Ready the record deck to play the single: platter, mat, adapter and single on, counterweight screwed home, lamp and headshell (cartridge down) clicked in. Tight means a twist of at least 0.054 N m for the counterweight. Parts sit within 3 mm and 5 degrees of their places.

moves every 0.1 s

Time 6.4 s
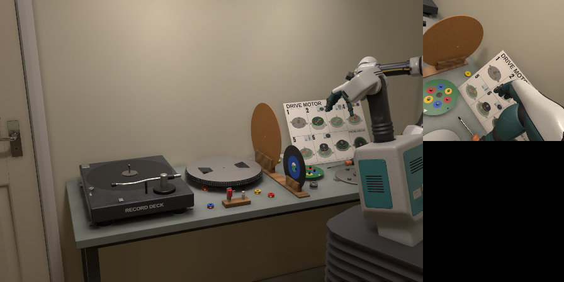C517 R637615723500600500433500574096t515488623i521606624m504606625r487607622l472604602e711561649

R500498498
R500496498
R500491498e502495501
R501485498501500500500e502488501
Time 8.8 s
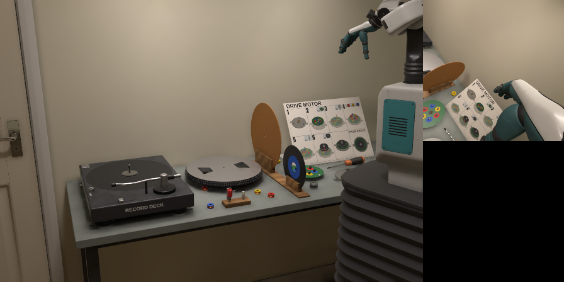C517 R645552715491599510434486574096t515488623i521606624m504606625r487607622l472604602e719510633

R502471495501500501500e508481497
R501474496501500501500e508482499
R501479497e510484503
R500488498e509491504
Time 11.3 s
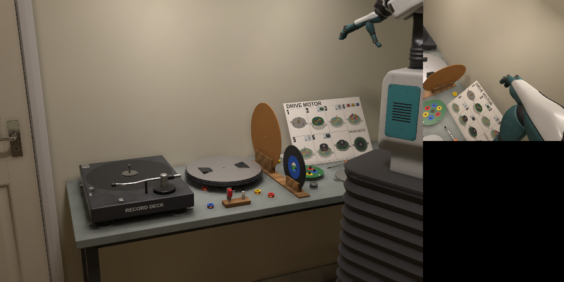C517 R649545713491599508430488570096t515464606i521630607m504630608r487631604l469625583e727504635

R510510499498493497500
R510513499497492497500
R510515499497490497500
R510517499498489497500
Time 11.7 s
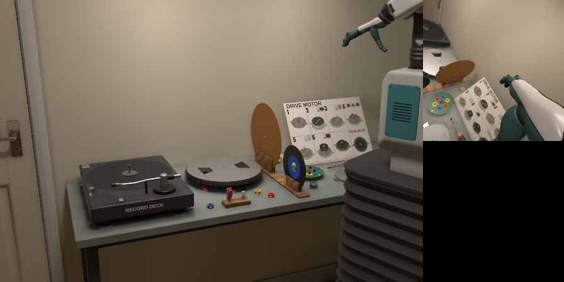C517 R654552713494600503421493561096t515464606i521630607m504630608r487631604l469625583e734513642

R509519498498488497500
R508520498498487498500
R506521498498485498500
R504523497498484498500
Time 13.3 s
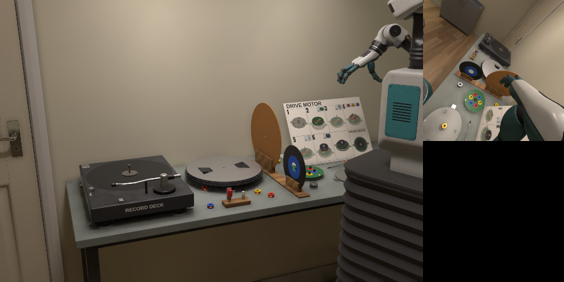C517 R652584708498600502402499479096t515464606i521630607m504630608r487631604l469625583e732577677

R494504497501494501500
R496502498501496501500
R497500498500498500500
hold
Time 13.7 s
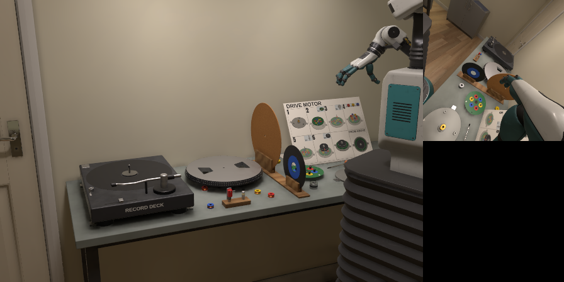C517 R651585708497600502403498474096t515464606i521630607m504630608r487631604l469625583e729580678

hold
hold
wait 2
R499496498
hold
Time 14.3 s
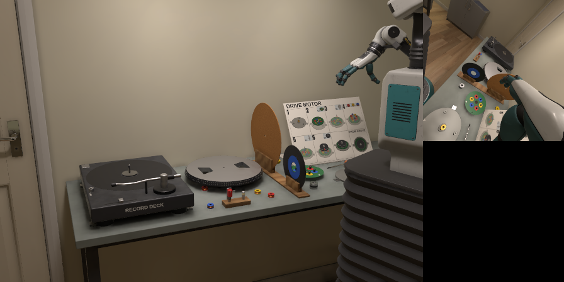C517 R651585708498600502403498474096t515464606i521630607m504630608r487631604l469625583e729581678

hold
R498498499
hold
hold
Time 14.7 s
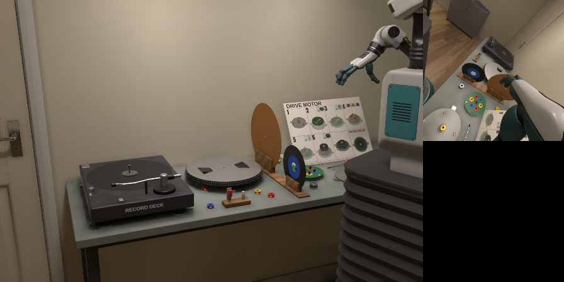C517 R650585708498600502403498474096t515464606i521630607m504630608r487631604l469625583e728581679

B502504501
B506511502
B510519504
B514527505
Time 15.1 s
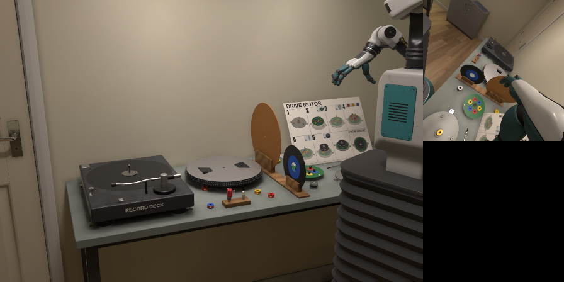C517 R644585706497600502404498473096t515464606i521630607m504630608r487631604l469625583e723581678

B518535507
B521541508
B524546509
B527551510
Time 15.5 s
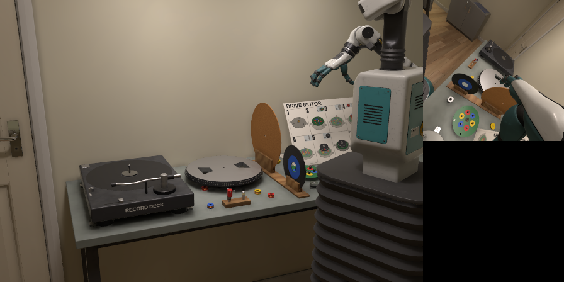C517 R620585700497600502404498471096t515464606i521630607m504630608r487631604l469625583e701581675

B529556511
B530559511
B531561512
B532562512
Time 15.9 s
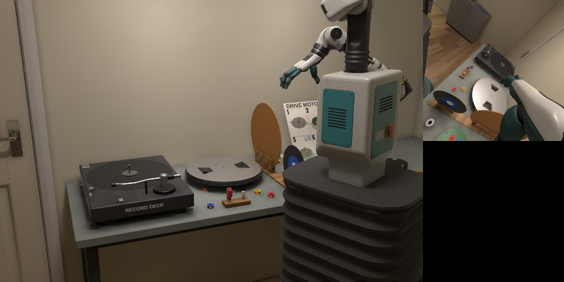C517 R587585692497600502405498468096t515464606i521630607m504630608r487631604l469625583e671581669

B532562512
B531561512
B530559512
B529555511
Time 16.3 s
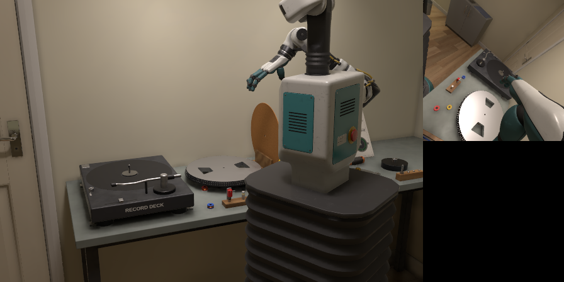C517 R554585682497600502407498464096t515464606i521630607m504630608r487631604l469625583e639581662

B527552510
B524547509
B521541508
B517533506
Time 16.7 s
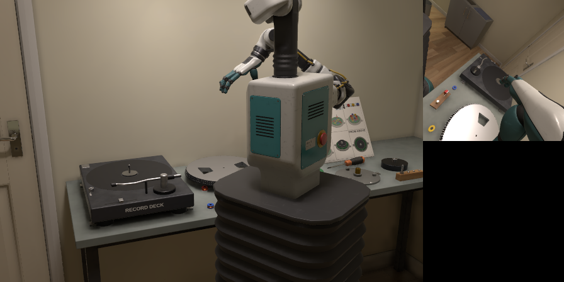C517 R530585673498600502408499462096t515464606i521630607m504630608r487631604l469625583e614581655

B514526505
B510520504
B506512503
hold
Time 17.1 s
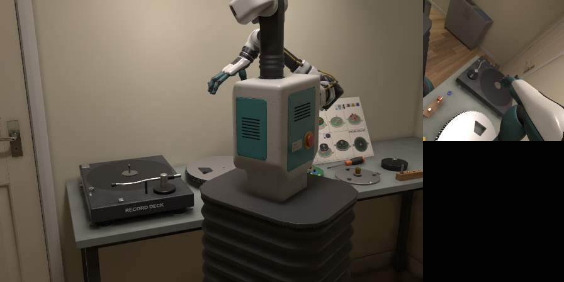C517 R521585670498600502408499461096t515464606i521630607m504630608r487631604l469625583e603580652

hold
hold
hold
hold
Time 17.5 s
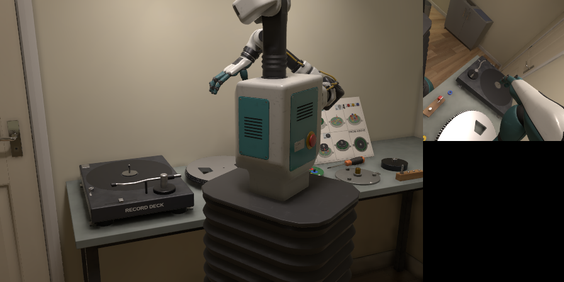C517 R522585671497600502408498461096t515464606i521630607m504630608r487631604l469625583e603581653

hold
hold
hold
hold
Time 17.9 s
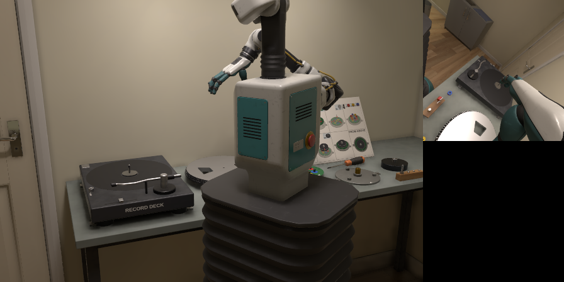C517 R521585670497600502408498461096t515464606i521630607m504630608r487631604l469625583e602581653

R499503501t500504505i500494505m500495505r500495505l502496505
R498510503
R497521508t500504504m500495504r500494505l502496505
R496531513t500503503i500496504m500495504r500495504l501496504
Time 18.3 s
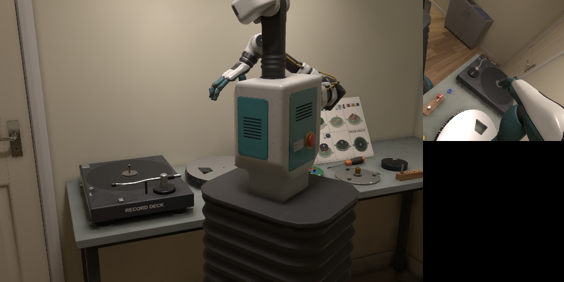C517 R521592673497600502408498461096t515468611i521624612m504625613r487625610l471621588e604581652

R495541518t500503502i500497502l501497503
R494548520t500503502
R494551521t500501500i500498501m500499500
R495551522t500505503i500496503m500497501
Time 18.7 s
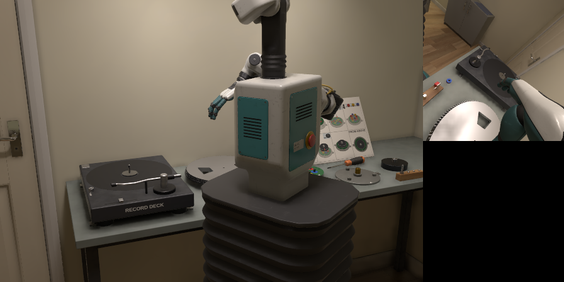C517 R519612682497600501408498461096t515471613i521621614m504622615r487623612l471619591e602590651

R495551522t500501500i500501500m500499500
R495552521t500505503i500498501m500498501
R494551521t500499499i500502498m500501499
R495552521501500499500i500501499m500501500
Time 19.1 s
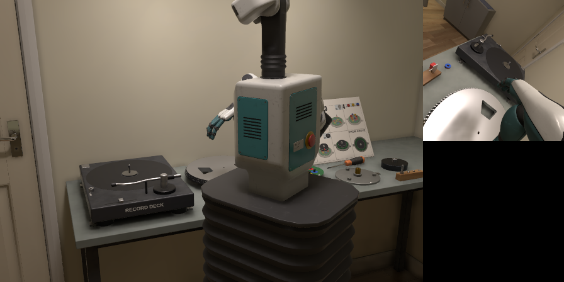C517 R517635692497600501408498461096t515474615i521620615m504621615r487623612l471618591e593607648

R495551521
R496549520
R496544518
R497537515
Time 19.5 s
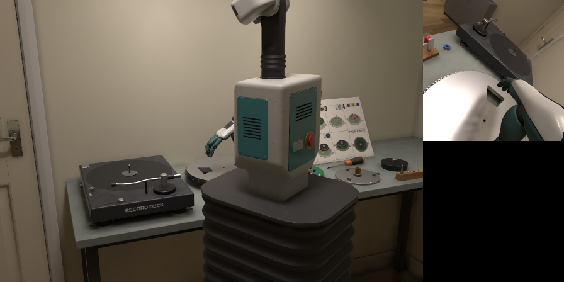C517 R515656700498600501408499461096t514473614i521621614m504622616r487623612l471618591e580618645

R497525511
R498514506
R499505502
hold
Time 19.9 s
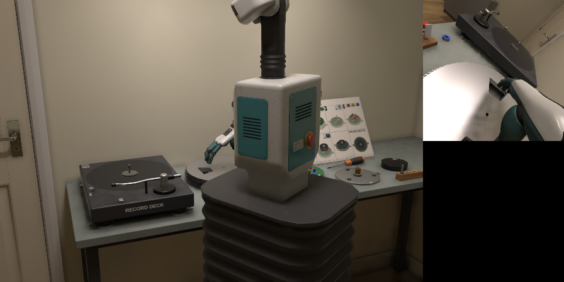C517 R515662703498600502408499461096t514473614i521621614m504622616r487623612l471618591e574620644

hold
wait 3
R501497499
hold
R501498498
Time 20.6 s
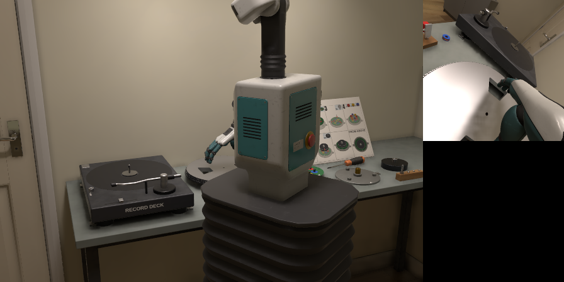C517 R515662703498600502408499461096t514473614i521621614m504622616r487623612l471618591e574620645

hold
hold
R500500499
R500503499
R500507499
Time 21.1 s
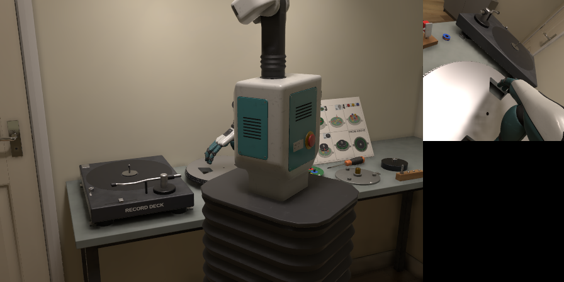C517 R515663703498600502408499461096t514473614i521621614m504622616r487623612l471618591e574620644

R500510500
R500513499
R500515499
R500513499
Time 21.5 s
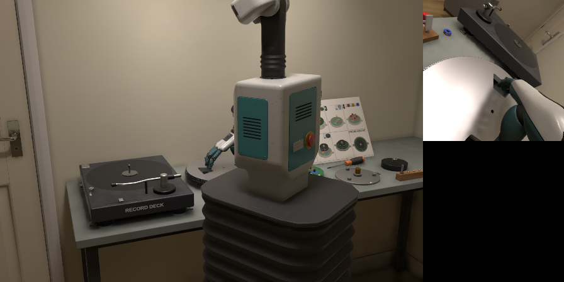C517 R515669703498600502408499461096t514473614i521621614m504622616r487623612l471618591e572622643

R500510499
R500506498
R500503498
hold
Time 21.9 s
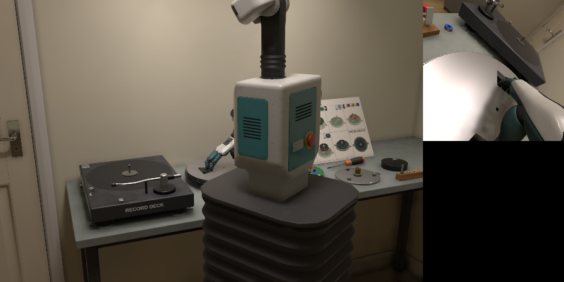C517 R515673703498600502408499461096t514473614i521621614m504622616r487623612l471618591e570622643

R500499499
hold
hold
Rt501503502i500495503m500495503r500494504l500497503
Rt501505504m500495504
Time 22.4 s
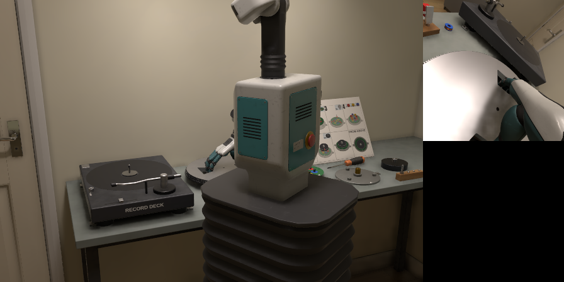C517 R515673703498600502408499461096t514474615i521619616m504619617r487620614l471617592e570622643

Rt501504503i500496503m500495503r500494504l500497503
Ri500501500m500495504r500494503l500496504
Rt500502501i500502499m500495503r500494503l500496504
Rm500495503r500495503l500495504
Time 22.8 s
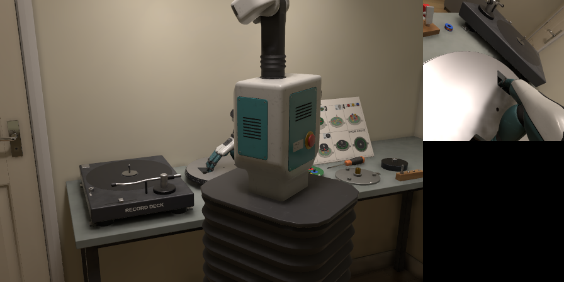C517 R515673703498600502408499461096t515478618i521619616m504614621r488614617l471612597e570622643

Rt500503501m500499500r499495503l501495504
Rt500503502r499495503l500491506
Rt500503502r499494503l500492505
Rt500503502r499498501
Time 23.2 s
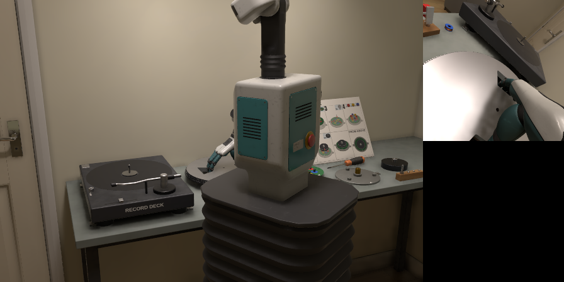C517 R515673703498600502408499460096t515481620i521619616m504614621r488613619l472602603e570622643

Rt500505503r499499500l500498501
Rt500505503
Rt500505502
Rt500507502l500504498
hold
Rt500503501
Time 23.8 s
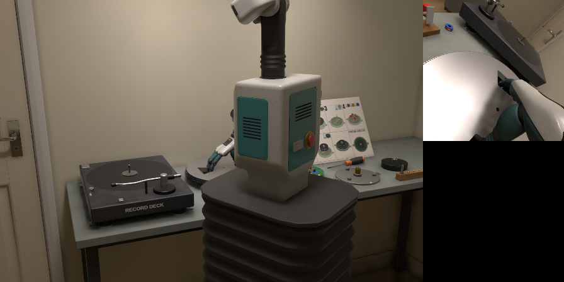C517 R515673703498600502408499460096t515490623i521619616m504615621r488614618l472605602e570622643

Rt500505501i500496502m500497501r499497501l500504497
Rt501526503i500487505m500491502r499494502
Rt502546500i499478507m500485502r499492503
Rt502550498i499477506m500483502r500490503
hold
Rt501547498r500489503
Ri500479506r499490503
Rr499491503
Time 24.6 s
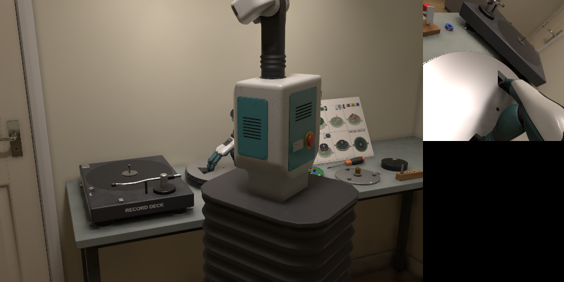C517 R515673703498600502408499460096t515494624i521615617m503613621r488613618l472606601e570622643

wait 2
R500497498
R500496498
R500494498
R500491498
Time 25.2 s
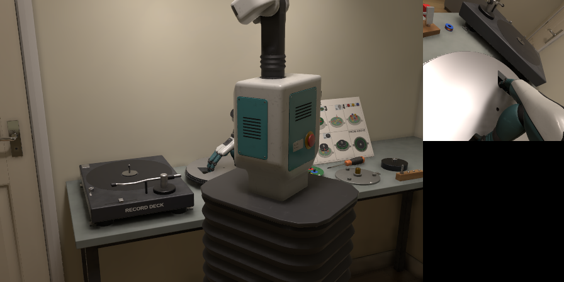C517 R515673703499600502408499461096t515494624i520615617m503613621r488613618l472606601e570622643

R500488499
R500485499
R499478498t498547497m502483502r500490503
R499474498
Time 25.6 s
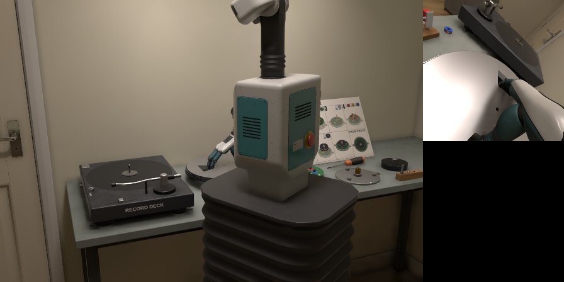C517 R515669703499600502408499461096t517494624i520615617m503613621r488612619l472606601e572622643

R500464498
R500461498
R500461499t501549497i500478506m500485502r500493502
R500465499
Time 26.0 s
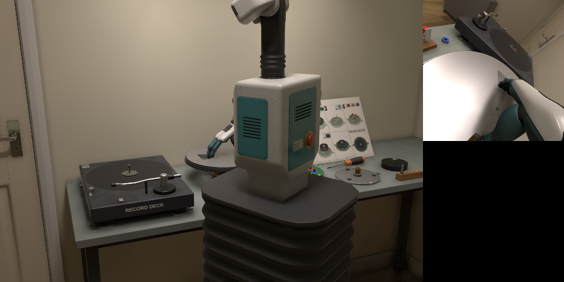C517 R515657703499600502408500461096t517494624i520615617m503613621r488613618l472606601e575619645

R500466499
R500468498
R500475497
R500481498
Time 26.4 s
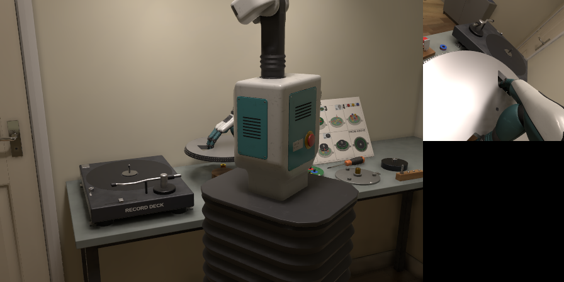C517 R515648703498600502408499461096t517495624i520615617m503613621r488612619l472606601e576616647

hold
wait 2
Rt499549497m501485502
hold
R500492497
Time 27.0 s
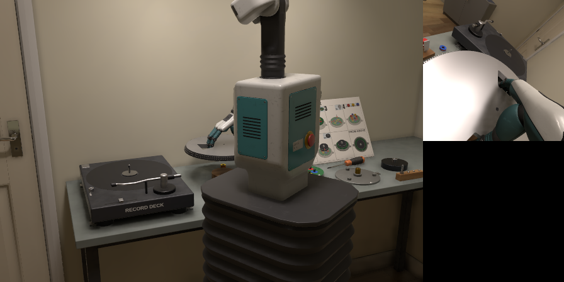C517 R515647704498600502408499461096t517494624i520615617m503613621r488613619l472606601e576615648

R498491496
R493490495500501501500
R484489492
R474487487500502500500
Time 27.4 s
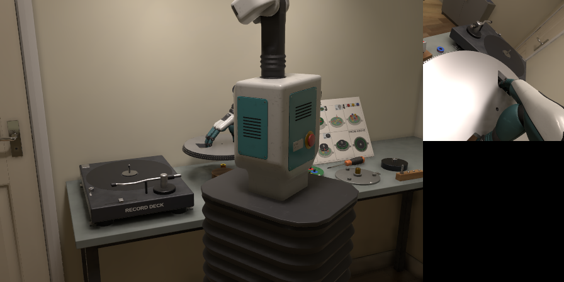C517 R512646702498600502408499462096t517494624i520615617m503613621r488612619l472607601e574616647

R465485483500502500500t498549497
R459483481501502501500
R457483480501502501500
R457484480501503501500
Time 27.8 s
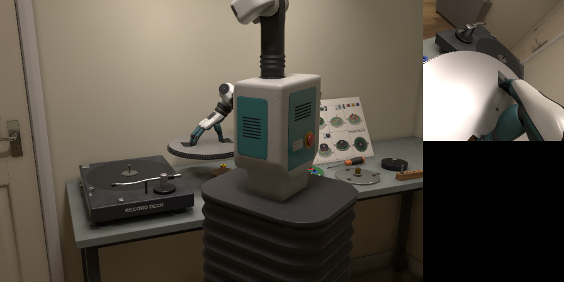C517 R496642696499600502407499464096t517494624i520615617m504613621r488613618l472607601e561621645

R457485480500503501500
R457486480500502501500
R457488480501502501500
R457490479501503501500
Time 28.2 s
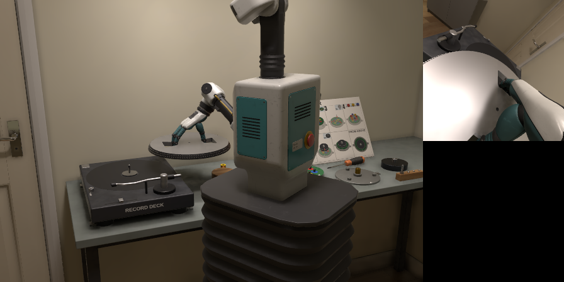C517 R477640688499600502405499468096t516495624i520615617m504613621r488613618l472607600e543623639

R456491479501503501500
R456493480501503501500
R456494480501502501500t501549497
R457496480501502501500
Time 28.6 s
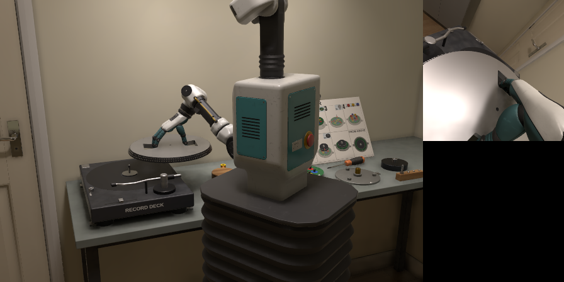C517 R459640680499600503404500472096t517495624i520615617m504613621r488613618l472607600e526622631

R458497480501502501500
R457498480500503501500
R458499480501503501500
R458500480501502501500
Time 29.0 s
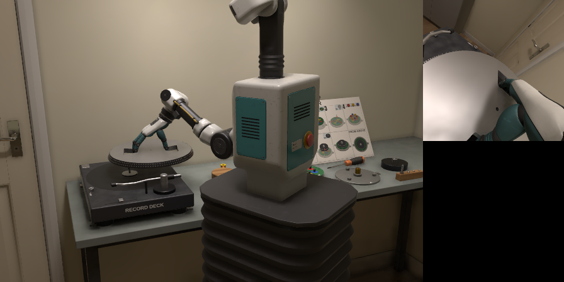C517 R441643673499600503403500476096t517495624i520615617m504613621r488613618l472607600e513618623

R459500481501502501500
R462500483501502501500
R471498486501502502500
R480496490
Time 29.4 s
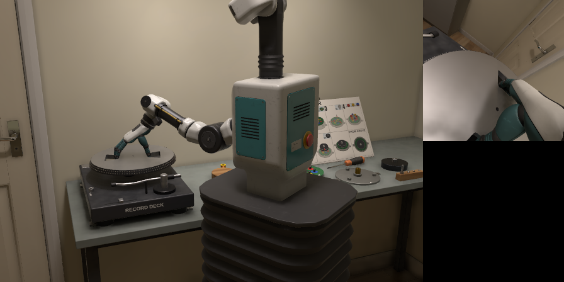C517 R425647666500600503402500479096t518495624i520615617m504613621r488613618l472608600e504611617

R490494494
hold
hold
R501491499
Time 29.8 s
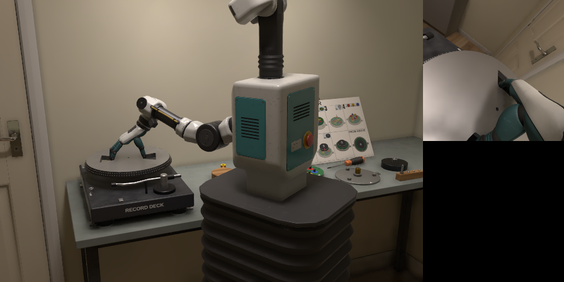C517 R422647665499600504402500479096t518495624i520615617m504613621r488613618l472608600e503609617

hold
hold
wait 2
R501491498
hold
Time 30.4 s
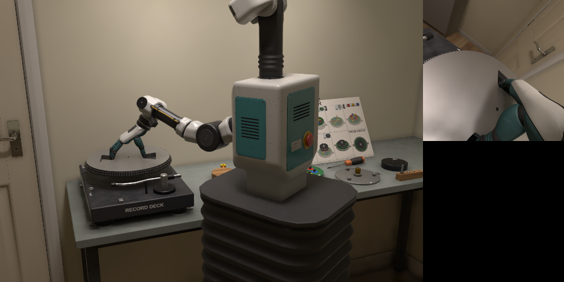C517 R422647665498600504402499479096t518495624i520615617m504613621r488613618l472608600e503609617

R500492498500501500500
hold
hold
R501493498
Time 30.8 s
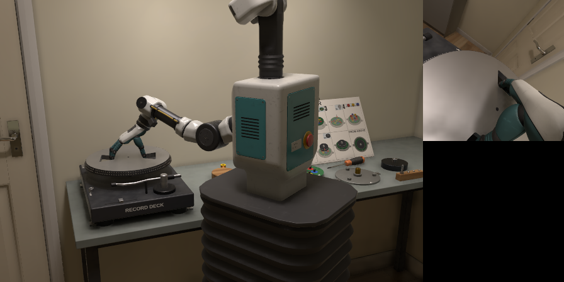C517 R422647665499600503402500480096t518495624i520615617m504613621r488613618l472608600e502609617

R501495498
R501497498
R501499498
R501500498501500501500
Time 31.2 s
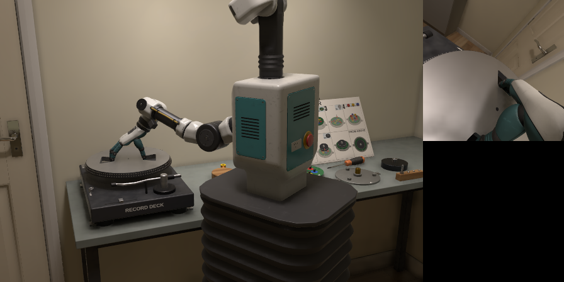C517 R422649665499600503402500480096t518495624i520615617m504613621r488613618l472608600e503609617

R501502498
R501504498
R501505498
R501508497
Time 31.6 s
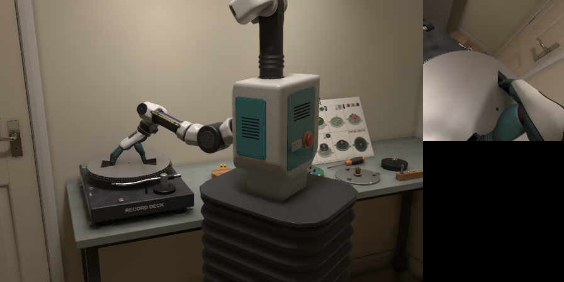C517 R422654665499600504402499480096t517495624i520615617m504613621r488613618l472608600e503611616

R500507498
R500504498
R501501498
R501498498
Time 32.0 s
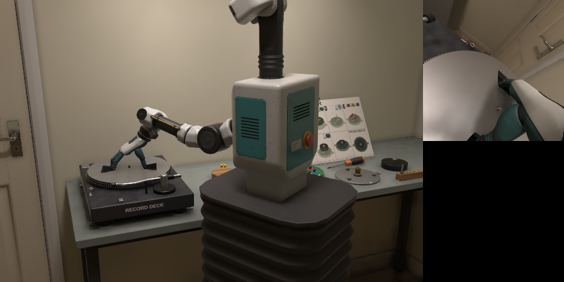C517 R422658665499600504402499480096t517495624i520615617m504613621r488613618l472608600e504611616

R500496498
hold
hold
R501499498t500537500i500484505m500489502r500495502
